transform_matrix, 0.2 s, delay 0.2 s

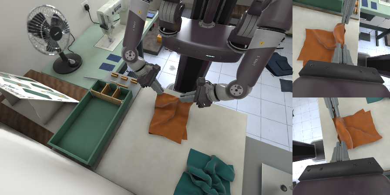R 434 -102 102, 3 62 -78, 100 -4 1, 2. L 433 11 102, 2 -74 -67, -100 -2 -1, 7. Base. Camera 814 15 657, -49 -25 -84, -39 92 -4
right matrix: 0.024 0.999 0.035 0.434 0.783 -0.040 0.621 -0.102 0.622 0.012 -0.783 0.102; gripper: 0.002
left matrix: 0.005 -1.000 0.022 0.433 -0.674 -0.020 -0.739 0.011 0.739 -0.011 -0.674 0.102; gripper: 0.007
base: 0.000 0.000 0.000

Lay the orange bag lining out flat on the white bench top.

right matrix: 0.026 0.999 0.032 0.394 0.787 -0.040 0.615 -0.102 0.616 0.010 -0.788 0.041; gripper: 0.000
left matrix: 0.006 -1.000 0.021 0.392 -0.678 -0.019 -0.734 0.013 0.735 -0.010 -0.678 0.041; gripper: 0.006
